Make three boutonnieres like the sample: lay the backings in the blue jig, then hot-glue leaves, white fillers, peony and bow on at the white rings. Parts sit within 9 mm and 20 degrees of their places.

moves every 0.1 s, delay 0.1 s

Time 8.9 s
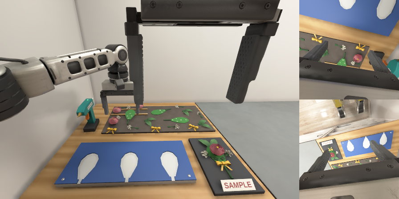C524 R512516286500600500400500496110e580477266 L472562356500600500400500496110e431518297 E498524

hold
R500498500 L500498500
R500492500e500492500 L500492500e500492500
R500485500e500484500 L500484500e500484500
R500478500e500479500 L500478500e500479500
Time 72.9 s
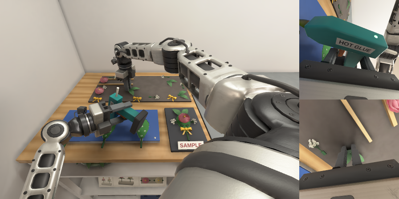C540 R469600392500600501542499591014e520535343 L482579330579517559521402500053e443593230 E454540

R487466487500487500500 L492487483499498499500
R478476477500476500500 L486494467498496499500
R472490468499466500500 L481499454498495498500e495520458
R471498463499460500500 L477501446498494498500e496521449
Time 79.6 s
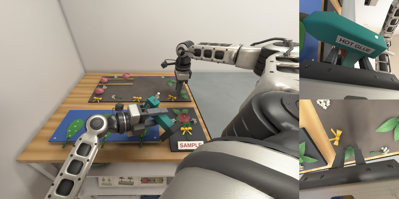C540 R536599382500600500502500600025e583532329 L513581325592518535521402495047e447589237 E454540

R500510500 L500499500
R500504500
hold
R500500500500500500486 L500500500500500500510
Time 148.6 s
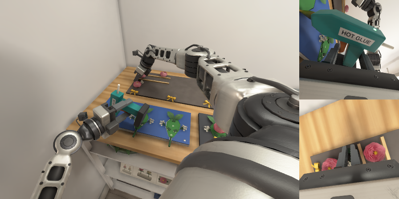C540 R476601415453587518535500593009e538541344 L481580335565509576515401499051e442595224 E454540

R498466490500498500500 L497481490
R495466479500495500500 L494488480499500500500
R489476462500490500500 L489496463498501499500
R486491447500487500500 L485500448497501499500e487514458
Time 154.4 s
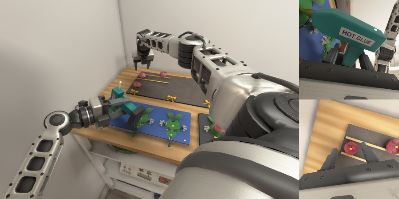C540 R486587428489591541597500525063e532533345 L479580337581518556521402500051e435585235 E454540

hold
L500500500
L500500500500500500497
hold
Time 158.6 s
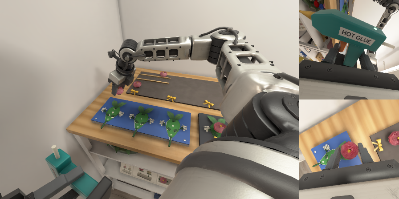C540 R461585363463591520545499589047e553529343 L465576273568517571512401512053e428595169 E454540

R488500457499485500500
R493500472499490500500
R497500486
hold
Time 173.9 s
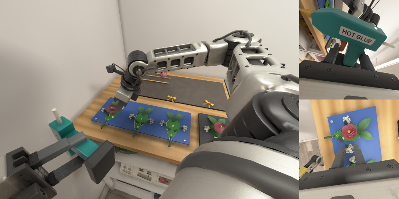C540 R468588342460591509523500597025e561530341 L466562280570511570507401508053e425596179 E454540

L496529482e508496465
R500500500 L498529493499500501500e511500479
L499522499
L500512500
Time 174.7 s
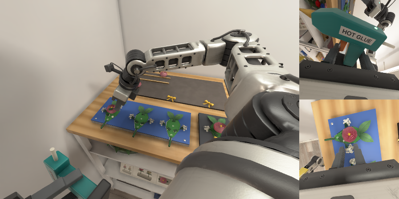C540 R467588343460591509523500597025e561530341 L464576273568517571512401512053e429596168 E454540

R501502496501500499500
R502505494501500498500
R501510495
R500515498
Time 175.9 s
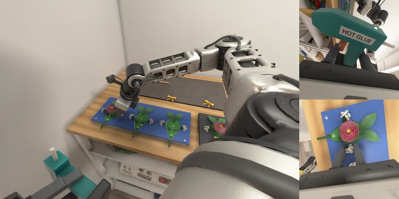C540 R467599342462592510523499597025e558533342 L464576273568517571512401512053e429596168 E454540

hold
R500502501500500499510
R500502501500500499509
hold
hold
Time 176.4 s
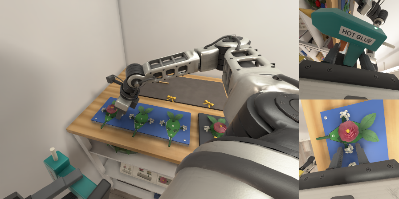C540 R467599342462592510523499597034e558533342 L464576273568517571512401512053e429596168 E454540

R500501500
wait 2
R500490500
R500478500
R500470500
R500472499
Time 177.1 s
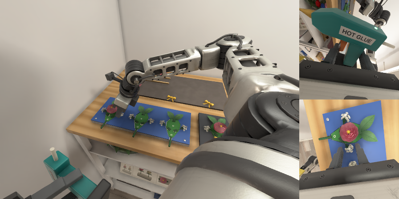C540 R467593342462592510523499597034e559531342 L464576273568517571512401513053e429596168 E454540

R500480499
R500490500
hold
hold
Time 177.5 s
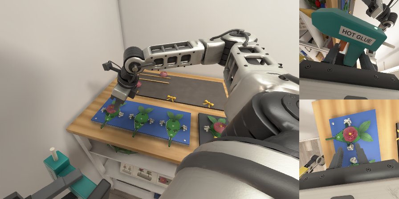C540 R467586342462592510523499597034e560529341 L464576273568517571512401512053e429596168 E454540

R500500500
hold
B500500499
B500500490
B500500474
R501500500 B500500456
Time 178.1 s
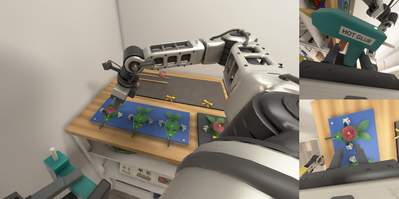C540 R467586342462592510523499597034e560529341 L464576273568517571512401512053e429596168 E454540

R502500500 L501500501 B500500443
B500500436
L501499500 B500500437
R500500500 B500500445
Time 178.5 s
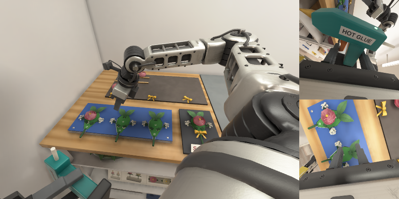C540 R468586342462592510523499597034e560529341 L465576273568517571512401513053e429596168 E454540

B500500458
B500500475
R499500500
R498500500 L499500499
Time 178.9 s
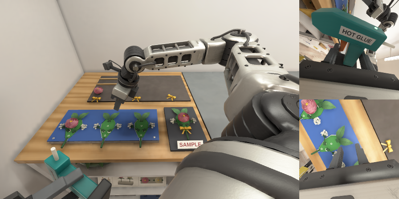C540 R467586342462592510523499597034e560529341 L465576273568517571512401513053e429596168 E454540

hold
hold
hold
R495500506500503500500 L503499509501500501500
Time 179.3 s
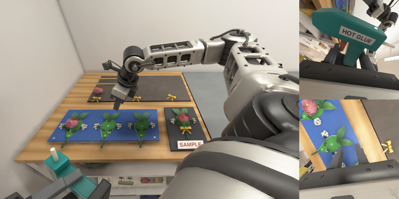C540 R467586342462592510523499597034e560529341 L464576273568517571512401513053e429596168 E454540

R488500514500507500500 L508499520503499501500
R477501527500513501500 L513499537505498502500
R469501537500519501500 L518498550506498503500
R464501543500522501500 L521497559507498504500e515511559
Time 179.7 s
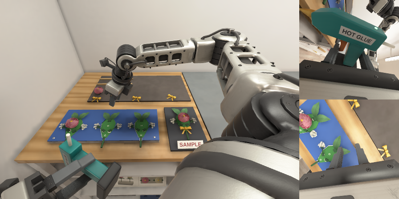C540 R460586350463592515536499593034e554529343 L468576284567515573514401508053e430599176 E454540

R462501545500524501529 L522497561508498505500e519507559
R461501546501524502500 L522497560508497505500e519502555
R461501546501524502500 L521499557508497504500e518498549
R463500545501523501500 L517507546506498503500e516497535
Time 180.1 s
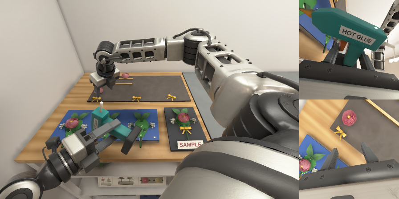C540 R442587372471591528569500572063e529530344 L479575313563510577521402496053e439602206 E454540

R466500541501521501500 L511515532504498502500
R474500530501516501500 L505516516
R484500519501511501500 L501512505
R493499510 L500506500501500500500
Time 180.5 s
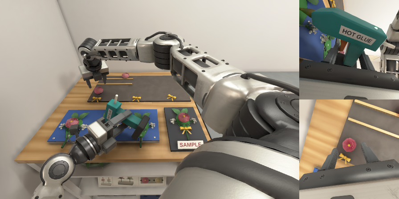C540 R431588384477591534583500555063e513531341 L482580321562509578523403493053e442601211 E454540

hold
R500500500501500500500
R500500500
R500500500 L500500500500500500490
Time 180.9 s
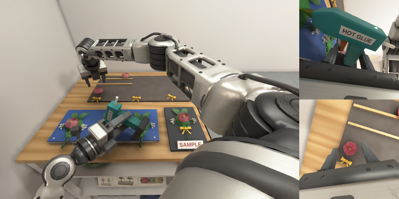C540 R430588385478591536585500553063e509531340 L482581321562508578523403492053e442601211 E454540

R499504500
R499509500
R499516500
R500520500
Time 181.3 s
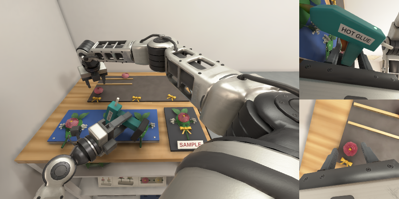C540 R430591385478591536585500553063e509533339 L482581321562508578523403492045e442601211 E454540

R500519500
R500516500
R500511500
R500507500
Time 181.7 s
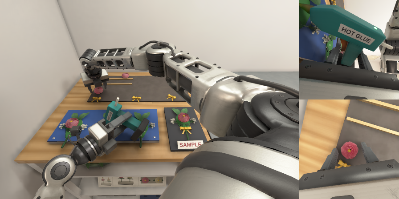C540 R430598386478591536585500553063e508536339 L482581321562508578523403492045e442601211 E454540

hold
hold
R500499500500501500482 L500500499500500500507
hold
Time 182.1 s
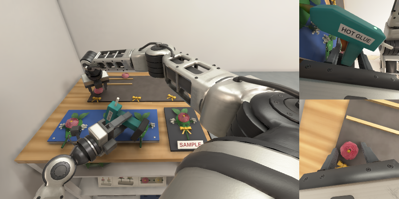C540 R430599386478591536585500552048e508537339 L482581321562508578523403492053e442601211 E454540

hold
R500500500 L500499500
R500500500500500500496
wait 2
R500489500 L500489500
R501477498500499500500 L499480499
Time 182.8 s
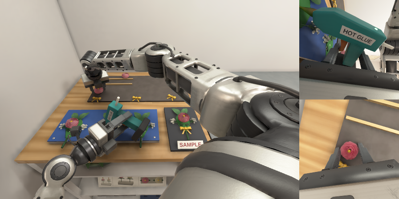C540 R430599386478591536585500552048e508536339 L482581321562509578523403493052e442601211 E454540

R504468490500497500500 L496480491499500500500
R509470480500495500500 L493487480497501499500
R516481465500491500500e534484510 L486495462495501497500e490505472
R522493452500488500500 L481499448494502496500e487505456
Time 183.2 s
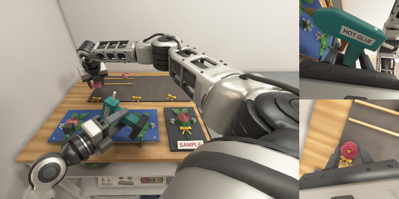C540 R431588381477590536583500555048e513531341 L480575317562510578522403495052e440601210 E454540

R526500443500486500500 L478502440493503496500e483502447
R526501441499485499500 L477502438493503496500e481496444
R526501441499484499500 L478502439492503496500e483492442
R527501441499484500500 L479502442492502496500
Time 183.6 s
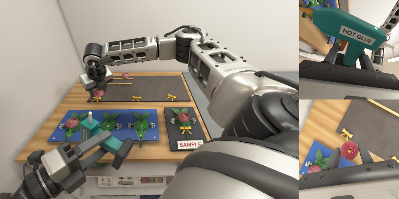C540 R442585359470590531571499570048e530527345 L471575293565514575517401504052e433601189 E454540

R527502442500485500500 L484501455494502497500
R525502445500486499500 L490501471497502498500
R519501458499489499500 L495500487
R512501472499492499500
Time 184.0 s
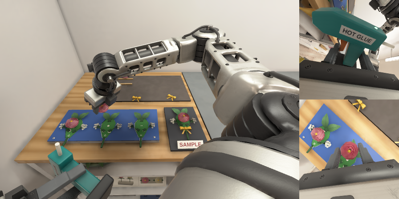C540 R454586333464590523552499585048e542528345 L464576273568518571513402513052e429596168 E454540

R506501486 L500499500500500500500
hold
hold
hold
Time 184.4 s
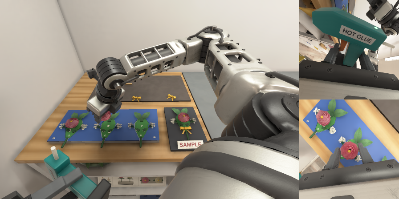C540 R457586328463591521548499588048e543528345 L464576273568518571512402513052e428596168 E454540

R499504500
R499509500499500501500
R499516501e500504500
R500520501
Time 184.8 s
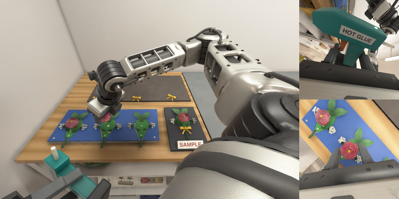C540 R456589328463591520548501588048e543529345 L464575273568518571513402513052e428596168 E454540

R500518500
R500515499
R500511500
R500507500
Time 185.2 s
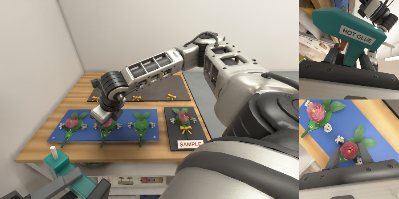C540 R456596328463591520548500588048e542532345 L464575273568518571513402513052e428596168 E454540

R500503500
R500503500500500500513
hold
hold
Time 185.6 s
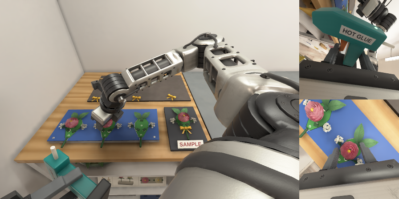C540 R456597328462591520548500588061e542532345 L464575273568518571513402513052e428596168 E454540

hold
hold
R500499500
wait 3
R500489500 L500495500
R500478502 L501491501
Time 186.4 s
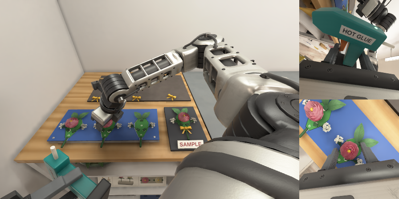C540 R456597328462590520548500588061e542532345 L464575273568518571513402513052e428596168 E454540

R500475510500503501500 L506492505501502500500
R501480522501507502500 L514496512501504500500
R501489542502513503500e511496499 L526498524502508499500
R501496559504518504503e509498499 L537499533504511499500
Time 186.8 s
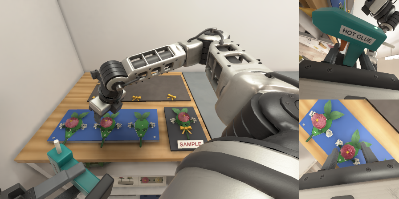C540 R456587335462589524554501584061e546529345 L468572277571517568513401511052e428598178 E454540

R502500569505521505500e506500499 L543499538505512500500
R503500570505521505500 L545499540505513500500
R503499570505521505500 L546498540504513500500e519500560
R503500570506522504500 L545499540504513500500
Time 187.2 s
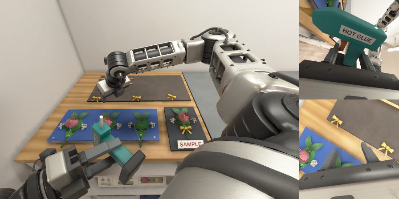C540 R457586360465586538574500567064e547529344 L484572291581513557513401503052e431600197 E454540

R503500570507522504500 L544499539505513499500
R503500570507521503500 L541502537505512499500
R503499570507521503500 L532509529503509500500
R503499568507521502500 L521516519502506500500
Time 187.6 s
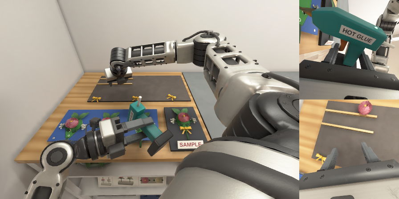C540 R458587390475580555591500541064e541531345 L503573308591509541513401494052e440597220 E454540

R503499561507519501500 L509515509
R503499555507517501500 L503510502
R503499546506515501500 L500506500
R501499535504511501500
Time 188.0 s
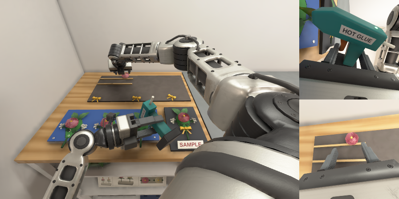C540 R459587417491574567599500514064e526534344 L508578313593509536512401492052e445596225 E454540

R500500521503507500500
R499500509
hold
R499500499
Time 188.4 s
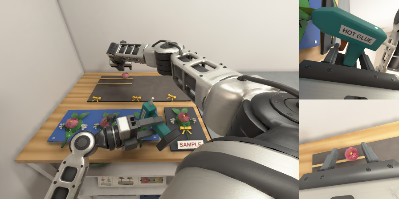C540 R460586427499571571600500502064e514537341 L508579313593509536512401492052e445596225 E454540

hold
hold
R500504499 L500499500500500500490
R500510498
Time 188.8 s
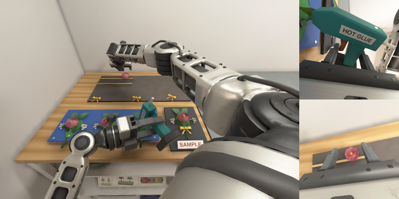C540 R460586427499571571600500502064e514537341 L508579313593509536512401492052e445596225 E454540

R501517498
R501519499
R500519499
R500516499
